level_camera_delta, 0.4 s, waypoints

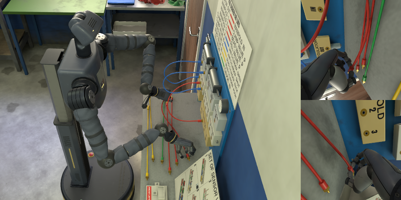R 222 1321 959, 26 80 -54, 96 -13 26, 3, tips 18 34 106, 18 58 108, 7 45 62, -10 42 56, -22 42 51. L 117 1318 1426, 17 69 70, -94 -9 32, 2, tips 17 -35 106, 21 -58 108, 6 -44 63, -10 -42 56, -22 -42 51. Base. Camera 2197, 1 68 73, 100 -1 0

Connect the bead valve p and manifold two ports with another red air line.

R510490518513469488497t500512494i502488492m500499501r500501499l500500500 L457464449509529510498t502484490i501517487m500499500r500500500l500500500 B500500500
